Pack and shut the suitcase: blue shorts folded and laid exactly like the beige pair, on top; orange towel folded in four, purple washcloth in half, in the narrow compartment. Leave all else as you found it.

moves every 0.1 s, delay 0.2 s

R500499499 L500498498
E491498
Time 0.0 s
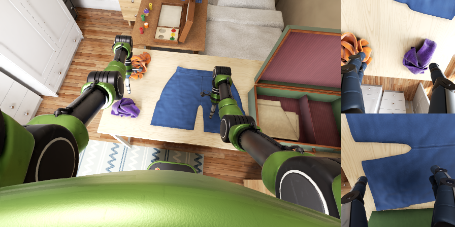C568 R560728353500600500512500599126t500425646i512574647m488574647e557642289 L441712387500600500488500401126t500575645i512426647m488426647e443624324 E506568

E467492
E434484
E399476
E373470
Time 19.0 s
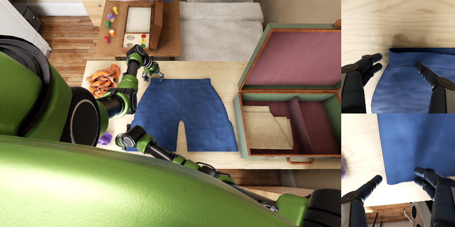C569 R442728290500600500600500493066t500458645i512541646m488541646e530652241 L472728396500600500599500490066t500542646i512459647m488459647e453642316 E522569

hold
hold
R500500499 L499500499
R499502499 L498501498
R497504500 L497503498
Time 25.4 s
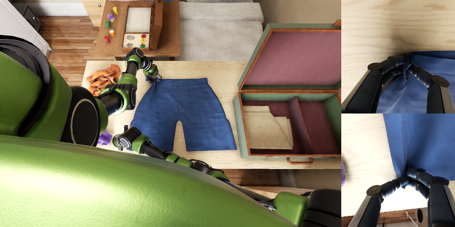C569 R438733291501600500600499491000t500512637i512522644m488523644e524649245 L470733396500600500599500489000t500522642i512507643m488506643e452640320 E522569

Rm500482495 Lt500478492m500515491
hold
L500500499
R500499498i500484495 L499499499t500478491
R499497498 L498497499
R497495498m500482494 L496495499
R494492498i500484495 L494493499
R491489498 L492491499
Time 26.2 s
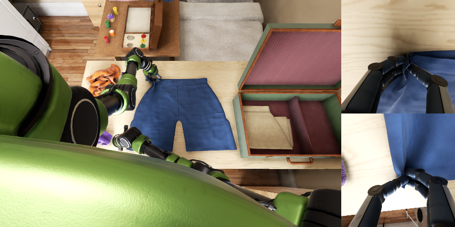C569 R438733291500600500600500491000t500512638i512522645m488522645e524649244 L470733396500600500599500489000t500521643i512506643m488506643e452641319 E522569

R489488498 L490490499
R488488499 L487491499
R486489499 L486492500
R485490499 L486493500
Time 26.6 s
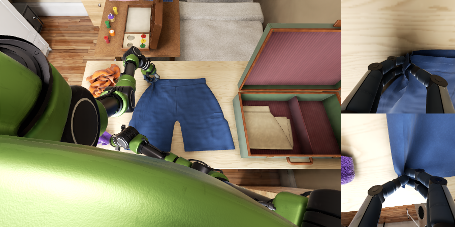C569 R435729290500600500600500491000t500512638i512522645m488522645e523649244 L467730396500600500599500489000t500521643i512506643m488506643e451642317 E522569

R485492498 L486494500
R486494499 L487496499
R488495499 L488497499
R491497499 L491498499
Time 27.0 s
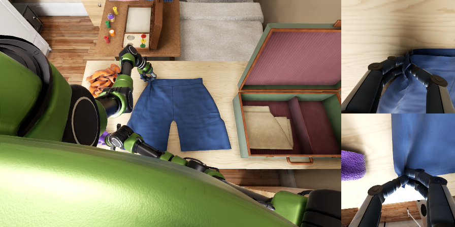C569 R431727291500600500600500491000t500512638i512522645m488522645e519647246 L462729396500600500599500489000t500520643i512506643m488506643e449642317 E522569

R493497499 L493498499
hold
hold
hold
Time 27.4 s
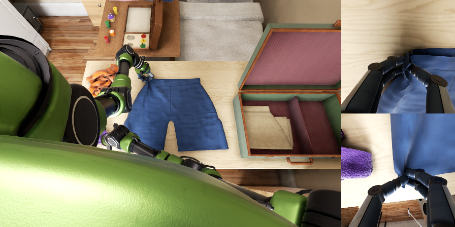C569 R427725291500600500600500491000t500512638i512522645m488522645e516645247 L459728396500600500599500490000t500520643i512506643m488506643e448642317 E522569

R500500498
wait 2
R501495499501500501500 L501497499
R502490499 L501494500499500499500
R504483499502500501500 L502490500498501498500
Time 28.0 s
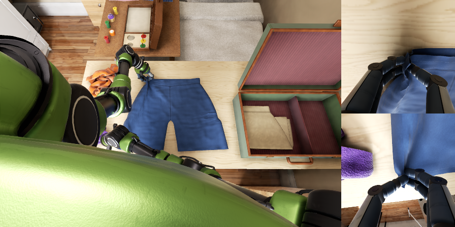C569 R427726291500600500600500491000t500512638i512522645m488522645e516645247 L458728396500600500599500489000t500520643i512506643m488506643e448642317 E522569

R506478498503500501500 L503487500497502498500
R509471498503501502500 L505484500496502497500
R512467498504501502500 L507482500495503497500
R515464499504501503500 L509481500495503497500
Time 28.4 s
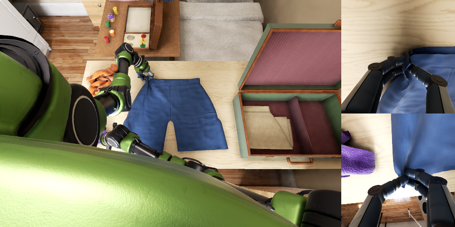C569 R428720291499600503600501491000t500512638i512522645m488522645e519647245 L459725396502600497599498488000t500520643i512506643m488506643e448641318 E522569

R517464499504501503500m500483494 L510481499495503497500
R520465499503501502500i500484494 L511481500496502497500
R521466499503501502500 L511482500496502497500
R523468499503501502500 L512483500497502497500
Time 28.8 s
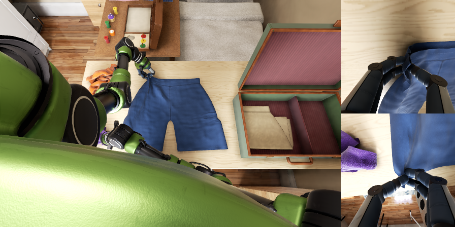C569 R433708291495600507599505490000t500512638i512522645m488522645e526650241 L462719396505600492599494485000t500520643i512506643m488506643e448639321 E522569

R525469499503501502500 L513483499497502497500
R527471499503501502500 L514484499497502498500
R528471499503501502500 L515484499497501498500
R529473499503501502500 L516485499497501499500
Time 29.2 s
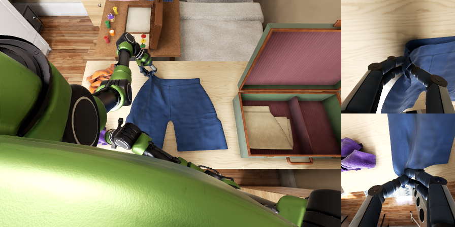C569 R440697291493599510599508489000t500512638i512521645m488522645e534653238 L466714396508599488598490483000t500520643i512506643m488506643e449638322 E522569

R531474499503500502500 L517486499498501499500
R532476499502500502500 L517487500498501499500
R533478499502501502500 L518488499
R534479499502501502500 L518489499498500499500
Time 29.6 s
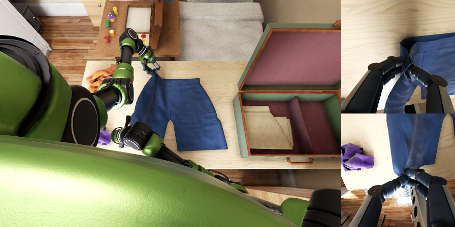C569 R450688291490599514599511489000t500512638i512521645m488521645e541655234 L471709396509598484598488482000t500520643i512506643m488506643e450637324 E522569

R535481499 L518490499
R536483499502501501500 L519490499499500499500
R537484499502501501500m500483494 L520491499
R537486499502501502500 L520491499
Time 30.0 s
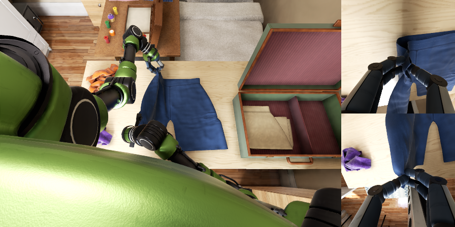C569 R461682291488598516598514489000t500512638i512521645m488521645e549656229 L477706396510598482597487482000t500520643i512506643m488506643e452637324 E522569

R538487499 L520492499500500500500
R539490499501500502500 L520493499500499501500
R539491499501500501500 L520494499
R539493499501500501500 L521495499500499501500
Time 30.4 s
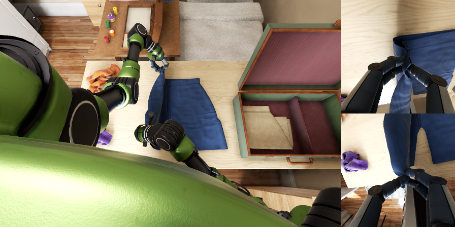C569 R472677291486597518598516488000t500512638i512521645m488521645e556656223 L483704397510598482597486482000t500520643i512506643m488506643e455637324 E522569

R539494499501501501500 L521496499501499501500
R539496499501501501500 L521497499501499501500
R540498499501501501500 L521498499501498502500
R540500499501500501500 L520499499501498502500
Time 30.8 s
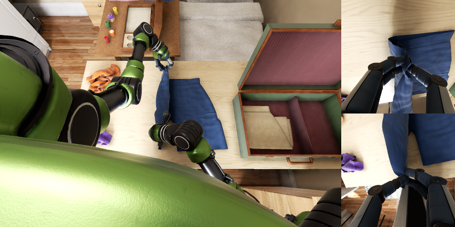C569 R485675291484597519598518488000t500512638i512521645m488521645e561655216 L489702397509598482598488483000t500520643i512506643m488506643e458637324 E522569

R540501499500500501500 L521499499502498502500
R539503500500500502500 L520500499502498502500
R539505500 L521501498502498502500
R538507499 L520502498502498503500
